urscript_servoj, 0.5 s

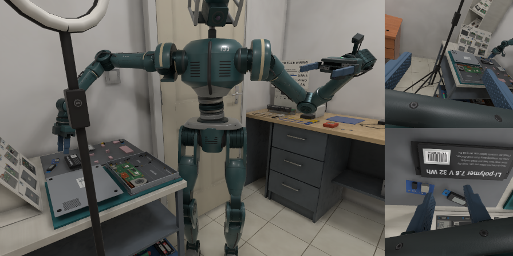R joints 42 98 -87 81 103 -36 5, 273 -667 874, 18 -11 -98, 43 90 -2, 45. L joints -21 44 61 117 132 -86 139, 307 372 1216, 51 -85 -15, -84 -53 11, 110. Torso joints 483. Base. Camera 1094 90 1234, -95 -17 -27, -17 99 -2
servoj([0.7367, 1.7093, -1.5188, 1.4165, 1.8055, -0.6196, 0.0815]) # right
rq_move(152) # right
servoj([-0.3626, 0.7732, 1.0621, 2.0422, 2.3001, -1.5060, 2.4259]) # left
rq_move(0) # left
set_torso([0.483])
set_base([0.000, 0.000, 0.0000])

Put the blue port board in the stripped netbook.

servoj([0.6993, 1.6598, -1.5833, 1.2752, 1.7359, -0.4577, 0.5333]) # right
set_base([0.000, 0.000, -0.0003])
